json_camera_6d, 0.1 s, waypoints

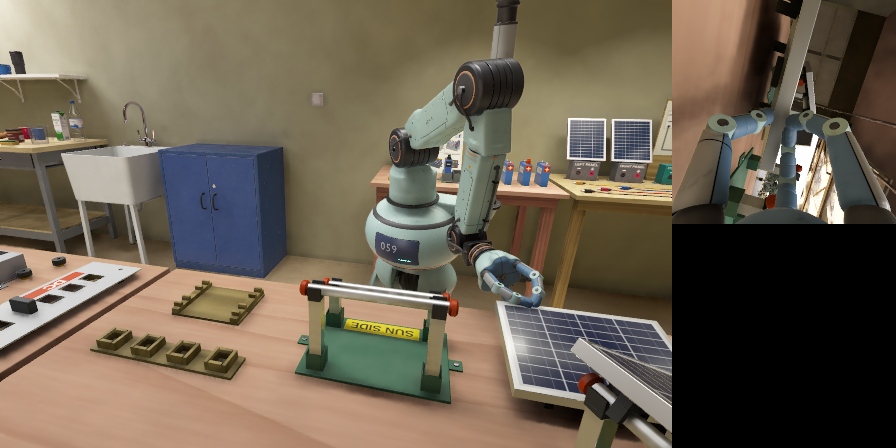R 351 149 647, 13 45 -88, -26 -84 -47, 9, tips 0 -20 145, 7 6 142, -2 8 139. Base. Camera 416, 1 -95 -32
{"arm": {"position": [0.351, 0.149, 0.647], "rotation": [0.956, -0.293, -0.004, -0.260, -0.843, -0.470], "gripper": 0.009, "thumb": [0.000, -0.020, 0.145], "index": [0.007, 0.006, 0.142], "middle": [-0.002, 0.008, 0.139]}, "base": [0.000, 0.000, 0.000]}

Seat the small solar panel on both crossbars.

{"arm": {"position": [0.351, 0.156, 0.651], "rotation": [0.955, -0.297, -0.005, -0.265, -0.844, -0.467], "gripper": 0.015, "thumb": [0.000, 0.008, 0.129], "index": [-0.017, -0.009, 0.120], "middle": [0.016, -0.009, 0.122]}, "base": [0.000, 0.000, 0.000]}
